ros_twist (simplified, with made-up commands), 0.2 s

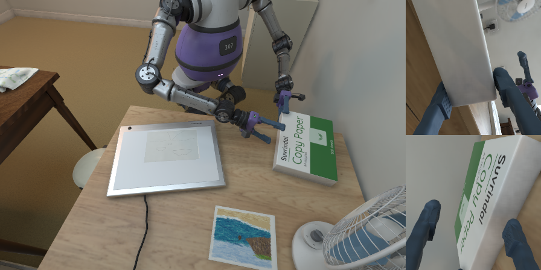R 681 -192 709, 78 57 -26, -21 -15 -97, 82. L 610 -22 647, 66 -75 -7, 5 -5 100, 51. Camera 891 -687 1298, -49 36 -80, 58 82 1

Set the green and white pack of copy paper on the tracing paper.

right_twist: {linear: {x: 0.000, y: 0.000, z: 0.000}, angular: {x: 0.00, y: 0.00, z: 0.00}}
right_gripper: {position: 0.082}
left_twist: {linear: {x: 0.010, y: 0.009, z: 0.058}, angular: {x: -0.17, y: 0.26, z: 0.00}}
left_gripper: {position: 0.042}
